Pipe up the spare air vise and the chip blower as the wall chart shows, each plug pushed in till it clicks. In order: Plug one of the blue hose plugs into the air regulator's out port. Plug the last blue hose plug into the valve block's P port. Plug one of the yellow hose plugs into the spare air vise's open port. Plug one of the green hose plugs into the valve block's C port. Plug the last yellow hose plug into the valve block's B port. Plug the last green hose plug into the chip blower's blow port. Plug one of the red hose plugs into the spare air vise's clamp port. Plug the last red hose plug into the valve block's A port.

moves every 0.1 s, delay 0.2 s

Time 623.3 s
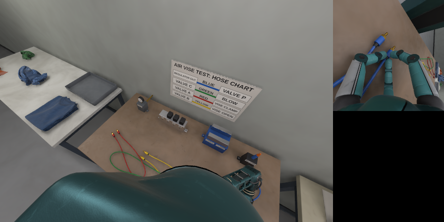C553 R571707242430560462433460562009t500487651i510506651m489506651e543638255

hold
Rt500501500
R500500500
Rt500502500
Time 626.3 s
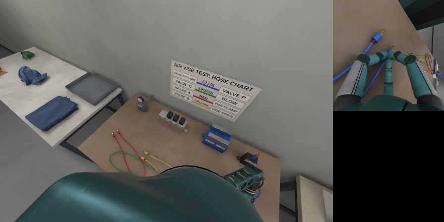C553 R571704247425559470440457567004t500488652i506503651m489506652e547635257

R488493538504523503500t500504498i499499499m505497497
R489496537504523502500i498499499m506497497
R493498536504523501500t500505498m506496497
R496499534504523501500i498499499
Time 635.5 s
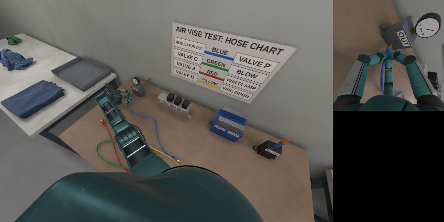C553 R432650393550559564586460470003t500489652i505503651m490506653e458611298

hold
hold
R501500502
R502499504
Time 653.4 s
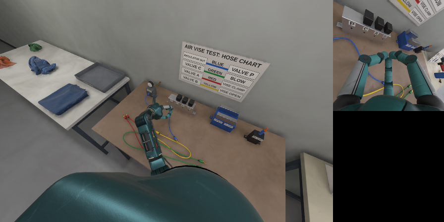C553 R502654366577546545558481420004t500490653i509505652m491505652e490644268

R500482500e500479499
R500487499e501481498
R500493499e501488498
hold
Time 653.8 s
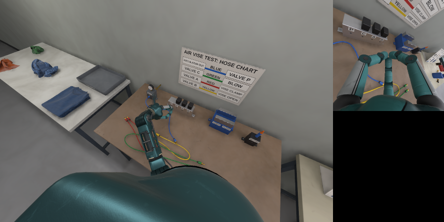C553 R502655366577546545558481420004t500490653i509505652m491505652e491644267

hold
R500499502500499500500t500499500
R499499505499496499500t500494500i505503500m495503500
R498500509497492497500t500491500i508505500m492505500
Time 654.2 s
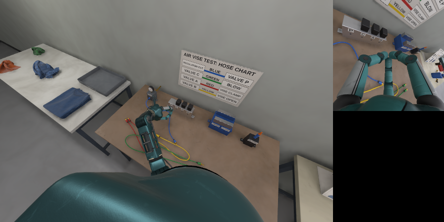C553 R501656366577546545558481421004t500490653i509505652m491505652e491645267

R496502513495485495500t500492500
R495505516494478494500
R496506513494473494500
R497507507495471494500
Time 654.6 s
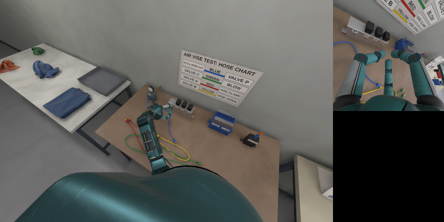C553 R500657370571545554568474432020t500481653i516509652m484509652e492646267

R498507501496471495500
R498507498497470496500
R498507496498470496500
R498508495499470496500
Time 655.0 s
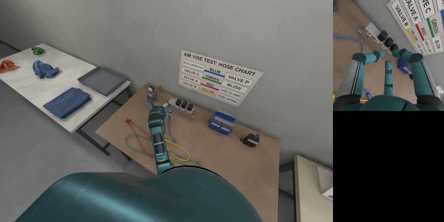C553 R498660373548545576587464466023t500480653i517510652m483510652e498648261

R497509496499469496500
R497508497499469496500
R497508497500470496500
R498508497501470496500
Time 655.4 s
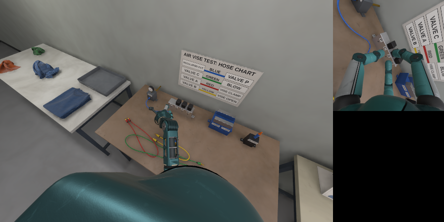C553 R496663372514544589591458507023t500480653i517510652m483510652e502648259

R498509498501470496500
R498509499501470495500
R497510499501470495500
R497510499502470495500
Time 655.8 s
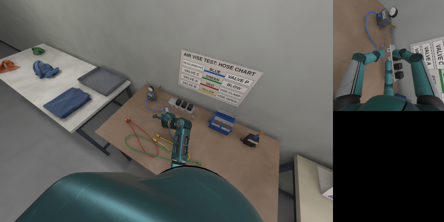C553 R494667370477544587577453543023t500480653i517510652m483510652e507646266

R497510500503471495500
R497510499503471495500
R496511497503470495500
R496511496504470495500
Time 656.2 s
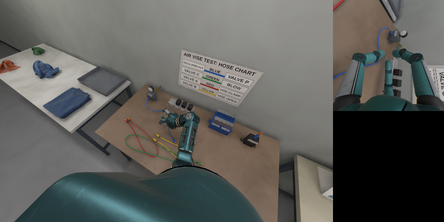C553 R492671370446543572549446569023t500480653i517510652m483510652e513640279

R496511494504471494500
R495511490504471494500
R495512486505471494500
R495512482505471494500
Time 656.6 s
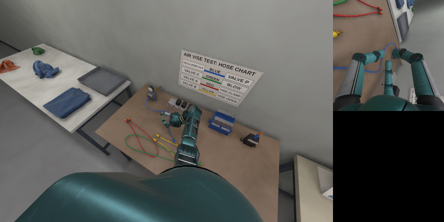C553 R490676367423544546512439579023t500480653i517510652m483510652e517631293

R494512478505471494500
R494512475506471494500
R495512473506471494500
R495511471505470494500
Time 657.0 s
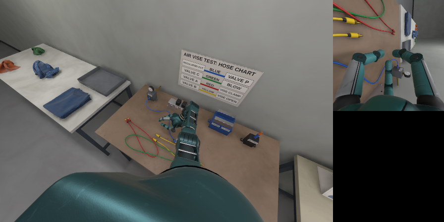C553 R487681358414548515475434571023t500480653i517510652m483510652e516625300

R495511470504470495500
R496511470503470496500
R496511471502470497500
R496511472502470497500
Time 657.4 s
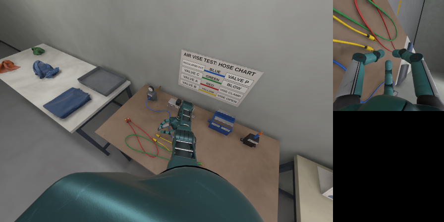C553 R485686344418555482444432548023t500480653i517510652m483510652e511625301

R497511474502470497500
R497510475501470497500
R497509477501470497500
R497509478500471496500
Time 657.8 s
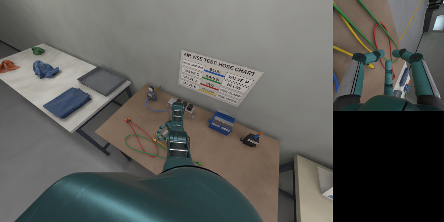C553 R485691332436559451427434518023t500480653i517510652m483510652e504626301

R497509479499471495500
R497509479498471494500
R498509480497471493500
R499509480497472491500
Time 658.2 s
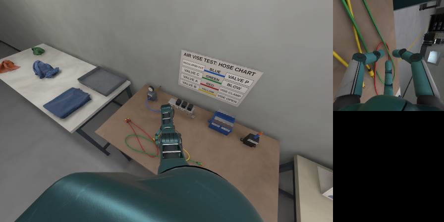C553 R484695322466561429422439485023t500480653i517510652m483510652e495628298

R499508480497472489500
R499508480498473488500
R500507481499476488500
R501506483500480489500
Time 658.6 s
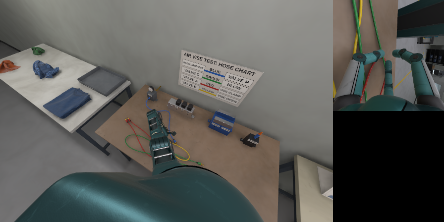C553 R485698314506559420427448456023t500480653i517510652m483510652e485631292

R500504487500486492500
R500503492500491495500
hold
hold
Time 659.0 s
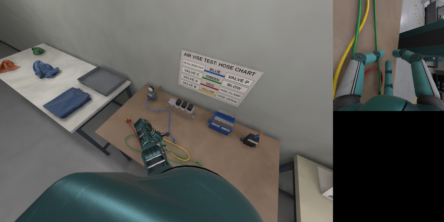C553 R486701308535556425434458438023t500480653i517510652m483510652e480635285

R501500500500500500500
hold
hold
B501500500
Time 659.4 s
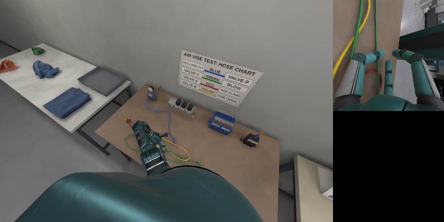C553 R486701307537556426435458436023t500480653i517510652m483510652e480635284

B508500500
B521500500
B537500501
B549500501
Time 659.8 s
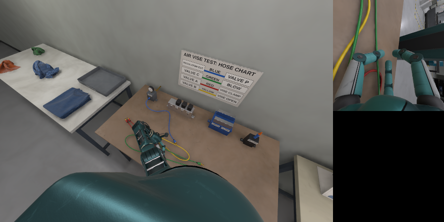C553 R486701308537556426435459436023t500480653i517510652m483510652e482636287

B557500501
B560500501
B558500501
B551500501
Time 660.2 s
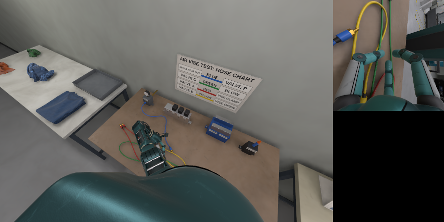C553 R486701307537556426435458436023t500480653i517510652m483510652e481635286

B540500501
B526500500
hold
R498499497
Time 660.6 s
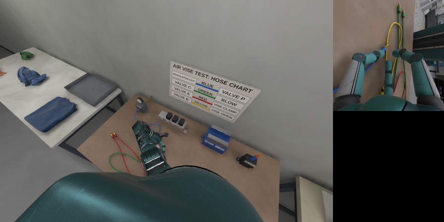C553 R486701306537556426435458437023t500480653i517510652m483510652e480635284

hold
hold
hold
hold
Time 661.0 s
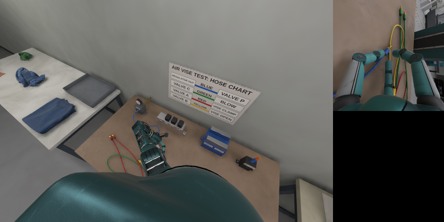C553 R486701307537556426435459436023t500480653i517510652m483510652e480635285

R502504497
R502508490t500502500i499499500m502499500
R502515487t500503499i496498499m503498499
R502518489t500502500i498499500m501499500
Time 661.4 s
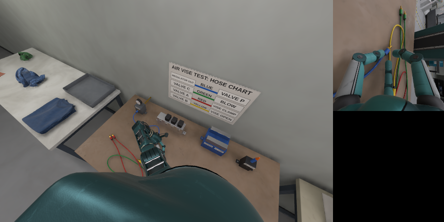C553 R486702305537556426435458437023t500480653i517510652m483510652e480636282

R502516494t500505500i496498500m503498500
R501511499i497498501
R500506501t500505500i496498500m503498500
R500504500t500503501i496498500m502499501
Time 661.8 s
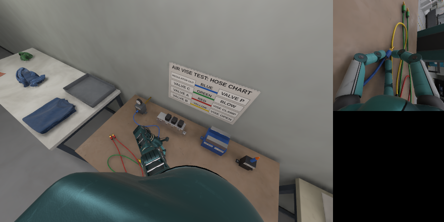C553 R487708303537555426435458437014t500485652i514508652m486508652e480636284

Rt500501500i496498498m501499500
Rt500504498i494497497m504498498
Rt500504498i494497497m505497498
hold
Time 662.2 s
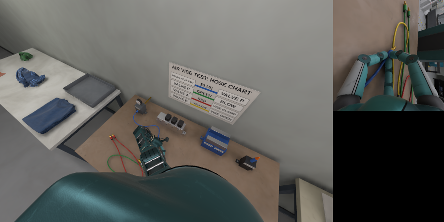C553 R487709303537556426435459436007t500489652i509505652m489506652e480636284

R500502499500501500500
R500500499499502500500
R499495498499504500500
R497488496497508499500
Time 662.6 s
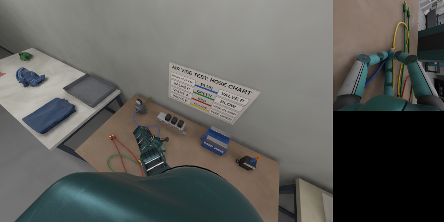C553 R487709303537555425434458437005t500489652i508505651m489506652e480635284

R495484493496513498500t500504499i499500500m503498499
R493484493495518499500
R492489493496520501500m504498498
R491494497497522503500t500504498i499499499
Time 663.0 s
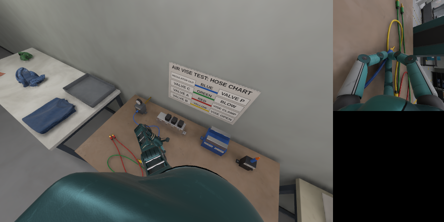C553 R485704300526552418426457449005t500489653i506504651m489507652e481635286

R490498501499523505500
R489500506501523506500
R487501508502523506500
R484501509503523506500
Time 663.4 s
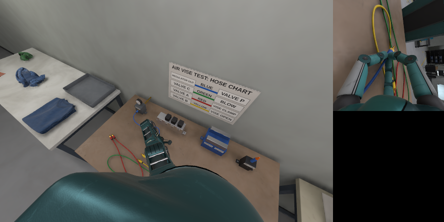C553 R480702299496550413416451476005t500489653i506504651m489507652e486633290

R481501510503523505500
R479501511502523503500
R477501512501523502500
R475500512500523501500
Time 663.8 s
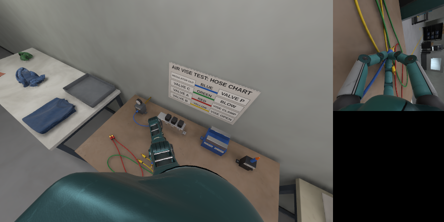C553 R472702304465551422416445502005t500489653i506504650m488507652e490632292

R475500512500524501500
R476500512499524500500
R477500511497523499500
R478499512496523498500
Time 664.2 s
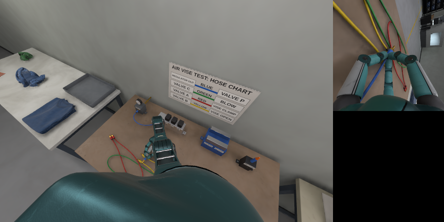C553 R461702309440551439422444530005t500489653i506504650m488507652e492633292

R479499512495523498500
R479499513494523499500
R478499515494523500500
R475498517495523500500
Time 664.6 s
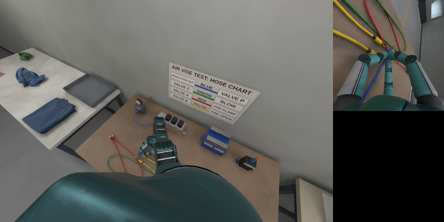C553 R451702315424550458436449557005t500489653i506504650m488507652e493633292

R472497519495523500500t500505498i498499500m506497498
R469496524496523501500i497498499m506496497
R466495529498524501500
R465495532499524501500
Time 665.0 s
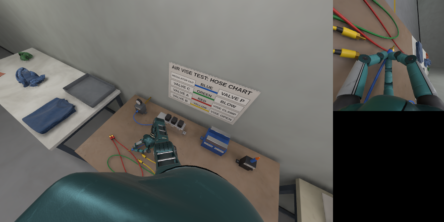C553 R440701323414547482458455579004t500489653i506504651m489507653e492633291

R466496533500524501500i498499499
R471497533500524501500
R476498533501524501500
R481499533501524501500
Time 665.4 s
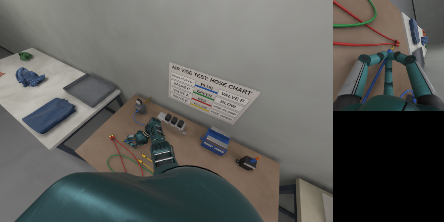C553 R425699338412546511488456589004t500489653i505503651m489506652e488633290

R485500532501524501500
R490501529501524501500
R493501526501523501500m505497498
R497500522501523501500
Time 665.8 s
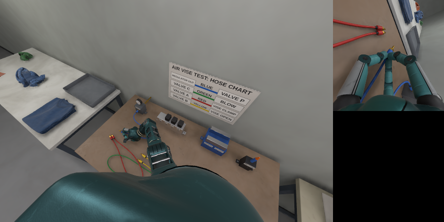C553 R418699352421545541519456587004t500489653i505503651m489506652e485634288

R500499517501524502500
R503499511502524501500
R504498508502524501500i499500500
R506498505502524500500t500504498m504498498
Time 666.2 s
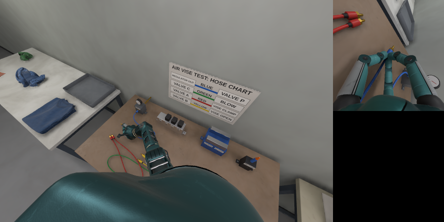C553 R417699361438544565549456576004t500489653i505503651m489506653e485639280

R508498504501524500500
R509499502501523500500i501500500
R510499501501524500500
R510499500501524500500m503498498
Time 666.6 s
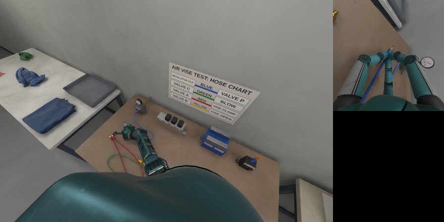C553 R421698365464542583571455554004t500489653i505503651m489506653e484643271

R511498500501524500500
R512498499500524500500i499499500m504497498
R514499498500524501500t500505498i498499499m505497497
R517499496500524501500
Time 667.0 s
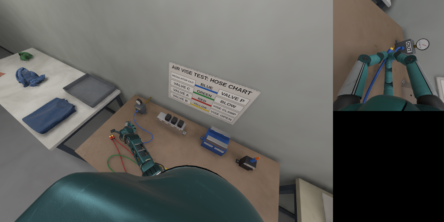C553 R426697365494541591585454526004t500489653i506504651m489507653e481644267

R521499495499524500500
R530498493498524500500m505497498
R538498491497523501500
R546500490496520502500
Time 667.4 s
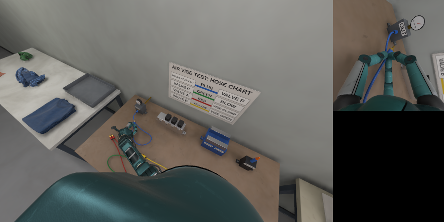C553 R435697363524542587589454497004t500489653i506503651m489506652e479643265

R551502492496515502500
R554504495495510502500t500504498i499500500m504498498
R552504497495506502500
R544504500496502502500t500503498i501500500m503498498
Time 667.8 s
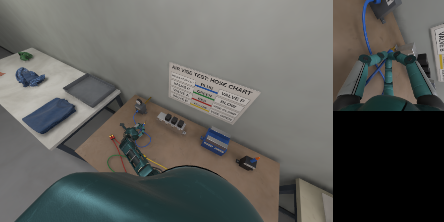C553 R455697359544548576587456478003t500489653i506503651m489506653e486647260

R536504501497500502500t500503499m503498499
R524503502498500502500i501501501
R515502502t500504498i499499500m505497498
hold
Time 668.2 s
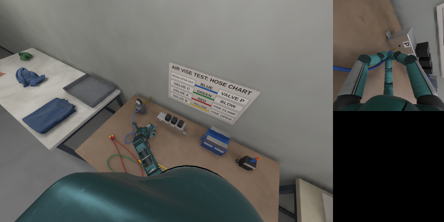C553 R472699359544554572588458478004t500489653i506504651m489507653e493648256

R502500500t500504498m504498498
Rt500503499i499500500
Ri501500500m503498498
R500500500499499500500m503499499
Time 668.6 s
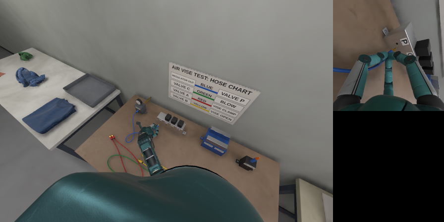C553 R474699359544554572588458478004t500489653i506503651m489506653e494649256

R502499502497495501500
R504497504496490502500
R504497505497490502500t500502499
R503498505498492501500t500499500i502501501m501499500
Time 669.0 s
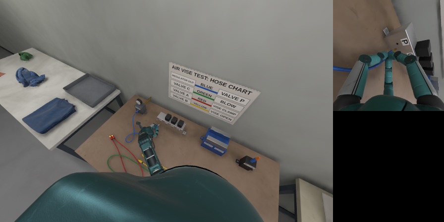C553 R475699360540557572589459483004t500490653i507504651m489506653e495649255

R503499505
R503499505
hold
hold
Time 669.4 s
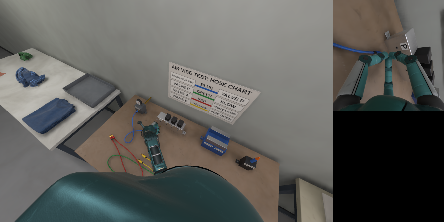C553 R476699362532559574591459493004t500490653i508505652m491505653e495649256

hold
R496496495500501500500t500496500i504502500m497502500
R491492489500504500500t500491500i509505500m492505500
R485488487501511499500t500491500
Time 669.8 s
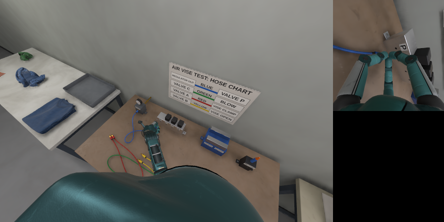C553 R476698362533559574591459492004t500490653i508505652m491505653e495649256

R481487489501517499500
R481488495501521499500
R484492500502524499500
R486494505502524499500
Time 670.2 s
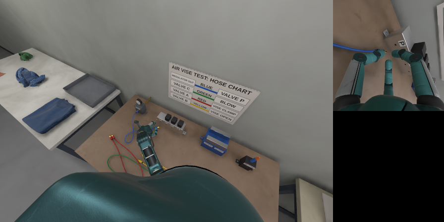C553 R470694357545558568588459476022t500480653i517510652m483510653e491648258

R487495506501524499500
R488496507501523499500
R490497507501521499500
R493498505501516500500
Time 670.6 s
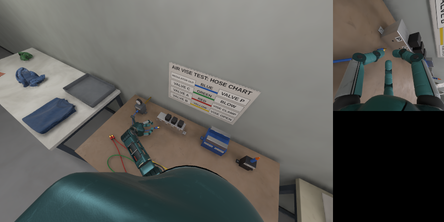C553 R465691358567556549574458447023t500480653i517510652m483510653e477641271

R495498504501511500500
hold
hold
hold
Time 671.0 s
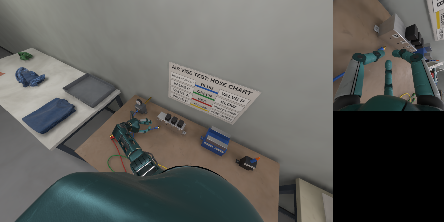C553 R463690360577554535560458432023t500480653i517510652m483510653e470634279

hold
R500501500
R500506500e500505501
R500513500e500513501
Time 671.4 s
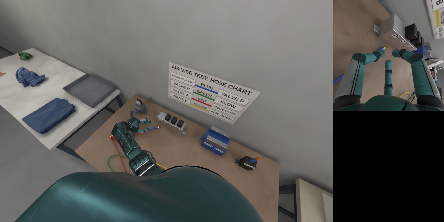C553 R462690360576554535561458432023t500480653i517510652m483510653e470634279

R500520500e500519501
R500523500e499520501
R500521500e499520501
R500515500e501520500
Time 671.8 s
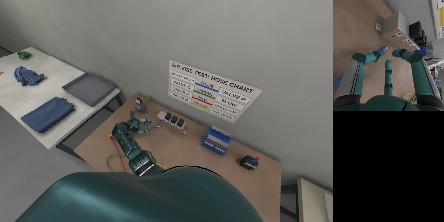C553 R463691360576554535561458432023t500480653i517510652m483510653e469635279

Re501512499
hold
hold
hold
